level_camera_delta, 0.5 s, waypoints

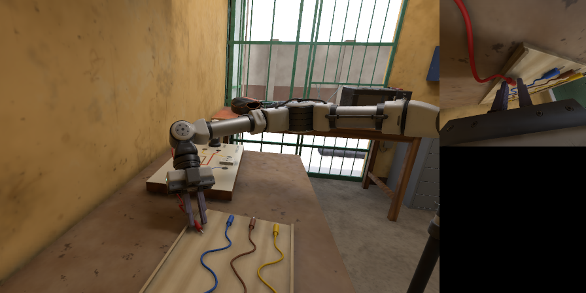R -42 332 464, 25 72 -65, 94 0 35, 19. Base. Camera 360, 1 31 95, 100 -3 0

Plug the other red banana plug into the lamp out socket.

R500500500501500501481 B500500500
